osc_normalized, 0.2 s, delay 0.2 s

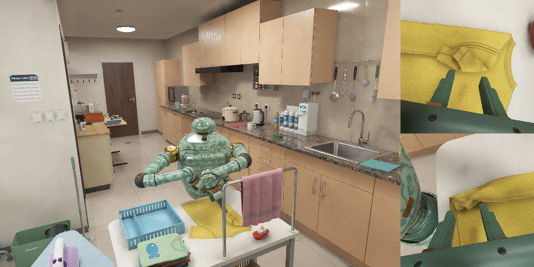R 350 -15 76, -23 64 -73, 94 34 0, 40. L 595 44 79, 9 39 -92, 99 9 14, 40. Base. Camera 1888 -213 824, -97 10 -22, 11 99 -3

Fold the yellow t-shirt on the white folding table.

[0.000, 0.000, 0.000, 0.000, 0.000, 0.000, 0.27, -0.002, 0.000, 0.004, -0.007, -0.001, -0.001, 0.27, 0.000, 0.000, 0.000]
